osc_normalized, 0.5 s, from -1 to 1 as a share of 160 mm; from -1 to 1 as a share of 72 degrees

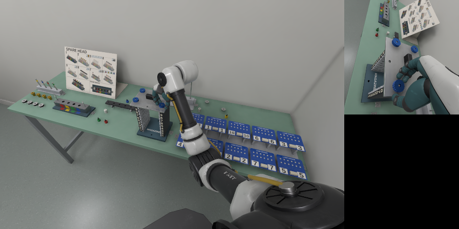R 553 -251 242, 0 1 -100, 94 33 0, 33, tips 15 22 124, 24 71 126, 6 70 125, -10 41 62, -22 39 58. Base. Head -28 45. Camera 67 -44 713, 62 -33 -71, -47 -88 0

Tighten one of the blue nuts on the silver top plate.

[0.000, 0.005, 0.001, 0.000, 0.000, 0.000, 0.48, 0.001, 0.024, 0.000, -0.001, -0.040, -0.003, 0.004, -0.035, -0.002, 0.000, -0.001, 0.016, 0.004, -0.001, 0.009, 0.000, 0.000, 0.000, 0.000, 0.000]
